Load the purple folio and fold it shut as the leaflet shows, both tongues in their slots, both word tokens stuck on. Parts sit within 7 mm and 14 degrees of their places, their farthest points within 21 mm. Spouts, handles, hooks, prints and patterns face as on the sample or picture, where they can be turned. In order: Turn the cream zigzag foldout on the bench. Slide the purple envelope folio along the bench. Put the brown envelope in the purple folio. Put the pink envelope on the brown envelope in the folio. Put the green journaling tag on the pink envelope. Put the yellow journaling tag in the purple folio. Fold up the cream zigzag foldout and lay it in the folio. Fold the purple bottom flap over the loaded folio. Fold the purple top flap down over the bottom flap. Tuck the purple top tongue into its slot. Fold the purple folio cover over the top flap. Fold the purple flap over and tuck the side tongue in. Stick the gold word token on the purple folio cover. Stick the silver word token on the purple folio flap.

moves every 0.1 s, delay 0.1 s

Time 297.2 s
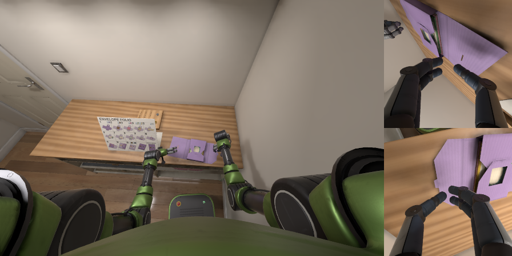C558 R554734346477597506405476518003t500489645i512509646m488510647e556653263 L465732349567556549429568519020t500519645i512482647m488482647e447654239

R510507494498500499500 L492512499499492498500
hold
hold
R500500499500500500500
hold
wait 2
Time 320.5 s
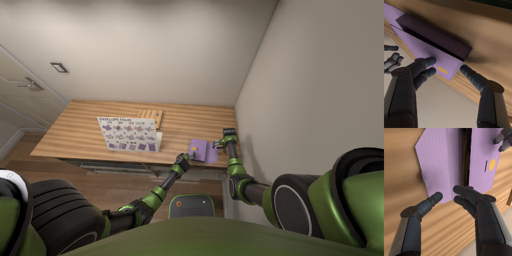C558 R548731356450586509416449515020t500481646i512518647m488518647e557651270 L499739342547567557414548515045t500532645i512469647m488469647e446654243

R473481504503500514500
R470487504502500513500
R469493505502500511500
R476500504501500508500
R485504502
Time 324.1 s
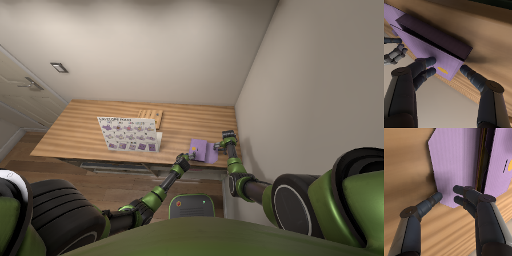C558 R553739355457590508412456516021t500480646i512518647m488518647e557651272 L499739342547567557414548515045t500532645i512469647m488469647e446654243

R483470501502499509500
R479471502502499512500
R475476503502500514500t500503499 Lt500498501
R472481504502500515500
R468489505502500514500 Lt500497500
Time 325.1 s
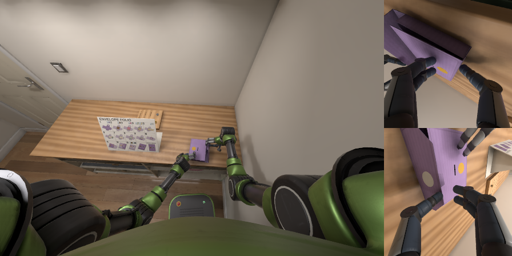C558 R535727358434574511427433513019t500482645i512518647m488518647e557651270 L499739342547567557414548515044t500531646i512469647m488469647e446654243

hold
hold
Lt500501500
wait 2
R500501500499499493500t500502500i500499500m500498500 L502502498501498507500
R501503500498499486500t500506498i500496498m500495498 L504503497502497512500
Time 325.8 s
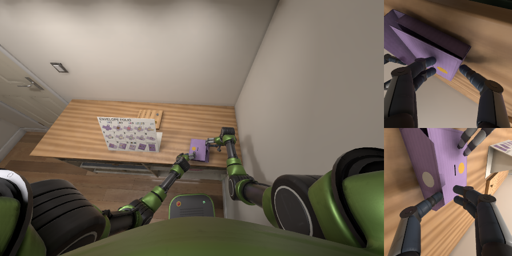C558 R535728358434574512427433513020t500481645i512518647m488518647e557651270 L499739342547568557413548515044t500531645i512469647m488469647e447654243

R501505501497498481500t500501500i500499500m500498500 L504502497502497511500
R502506501497498479500t500506498i500495499m500495499 L502502498501498507500
R502505502497498478500t500501501i500499501m500499501
R502505501497499478500t500503501i500497501m500496501
R501503501497499478500i500497501m500496501 L500504498500500501500
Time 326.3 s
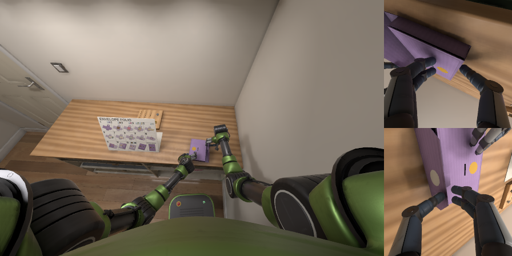C558 R536731359458591506410458513011t500486645i512514646m488514646e553650275 L500739342538571560408538513045t500531645i512469646m488469647e449654246

R501502500496500478500t500504500i500496500m500495500
R501502500497500479500t500505500i500495500m500494500 Li500500502
R501501500497500481500t500505500i500495500m500494500
R501501499498500487500t500504500i500495500
Rt500501500m500498499
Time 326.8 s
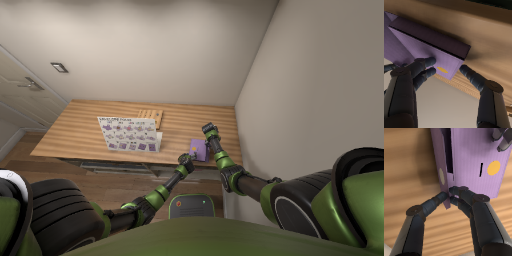C558 R537732359488599502402488514000t500491646i512509647m488507648e548648281 L500739342538571560408538513045t500531645i512469646m488469647e449654245

Rt500507496i500495497m500493496
Rt500514492i500490495m500488494
Rt500519489i500488493m500485492
R499498499500500499500t500517491
R494495500499500493500m500485493 L500504499
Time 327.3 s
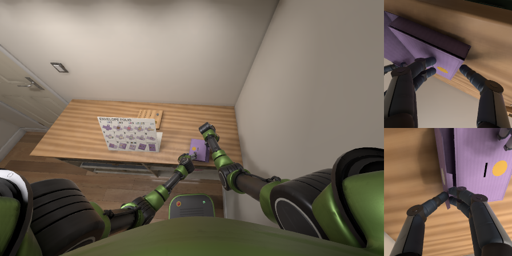C558 R537732359492600501401492514000t500493644i512506646m488506646e547648282 L500739342538571560408538513044t500531645i512470646m488469647e448654245

R488491501498500488500
R482488502498500487500
R478487503499500491500
R477490503
R479493503500500498500
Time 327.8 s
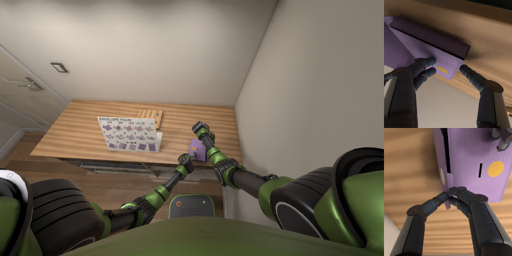C558 R531728360506600499401506514000t500493644i512506645m488506646e541644287 L500739342538571560408538513045t500531645i512469647m488469647e449654245

R484498502500500500500
R489501501500500502500t500512494i500491496m500488494 L501504499500500500500
R494503500500500505500t500504499i500497499m500496499 L499503499499500495500
R495502500501500508500t500499500i500501500m500501500 L498502499498500490500
R496501500502500511500t500497500i500501499m500501499 L498501499498500491500
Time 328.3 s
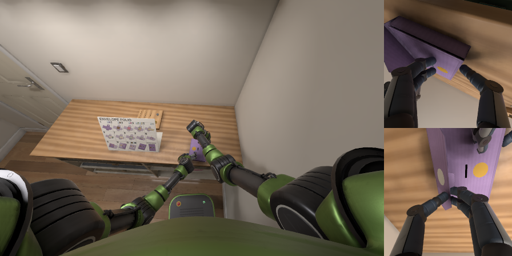C558 R525728360504600499401504514000t500493644i512508646m488508647e539643289 L500740342541570559410542513045t500531645i512469647m488469647e448654244

R496501500502500514500t500496500i500502499m500502499
R497501500502500517500m500502499 L500498499500500498500
R499500499503500520500t500496501i500503500m500504500 Li500500499
R500500499504500522500t500494501i500504500m500506500
R500500498504500523500t500493501i500505500m500506499 Li500500499
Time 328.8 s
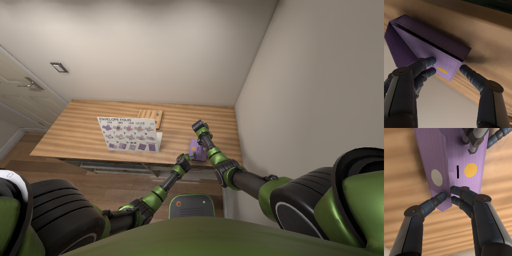C558 R523728361484599502402484514006t500489644i512512646m488511647e544646284 L499740342546567558413548513045t500531645i512469647m488469647e447654243

R500500499503500523500i500503500m500503499
R500500499503500522500t500498501m500501500
R501502499504500522500m500499500
R501504499504500522500t500501500i500499500
R501504499504500521500m500499500
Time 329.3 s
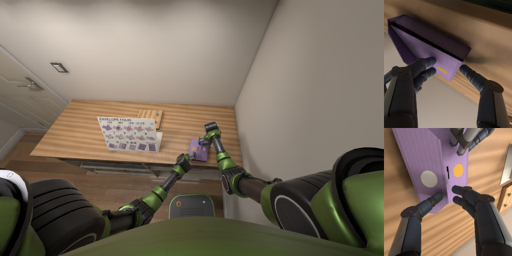C558 R522728361451587506414451512017t500482646i512516646m488516646e551649277 L499740342546567558413548513045t500531645i512469647m488469647e447654243

R501504499503500518500
R501503499502500512500
R500502499501500507500
hold
hold
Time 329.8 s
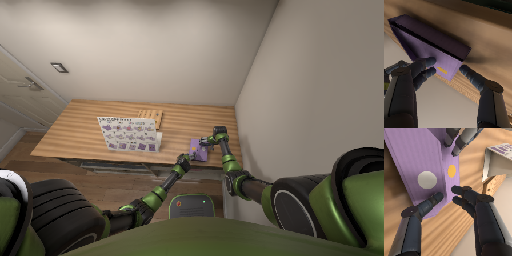C558 R522730361432573510428431510015t500483645i512515646m488515646e554650275 L499740342546567558413548513045t500531645i512469647m488469647e447654243

hold
hold
R503502491500500497500
R506504484499500493500
R508506478499499490500
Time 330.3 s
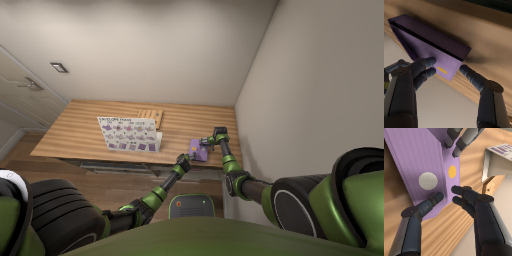C558 R523730359433573510427432510015t500483645i512515646m488515646e554650274 L499740342546567558413548512045t500531645i512469647m488469647e447654243

R508506478498499488500
R507506483498499484500
R507505489497499481500
R506504494497500478500
R505504497497500478500t500497500i500503500m500503500
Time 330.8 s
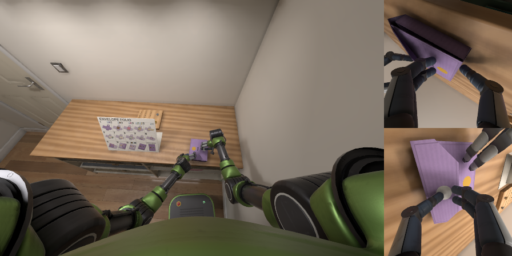C558 R527733352451587506414451511015t500483645i512515646m488515646e553652269 L499740342546567558413548513045t500531645i512469647m488469647e447654243

R505504498498500481500
R504503499498500486500t500496500i500505500m500505500
R504502499
R505502499500500499500t500496500i500505500m500505500
R506503498501500503500
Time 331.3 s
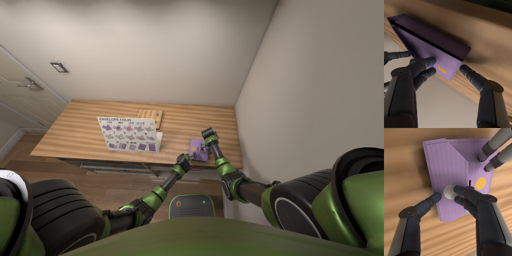C558 R530735352471596504405471512025t500478645i512520646m488520646e550651272 L499740342546567558413548513045t500531645i512469647m488469647e447654243

R506503498501500505500t500496500i500505500m500504500
R507504498501500507500t500497500m500503500
R508505498501500509500t500496500i500505500m500504500
R509506498502500511500t500496500m500504500
R509507498502500513500t500496500i500504500m500504500
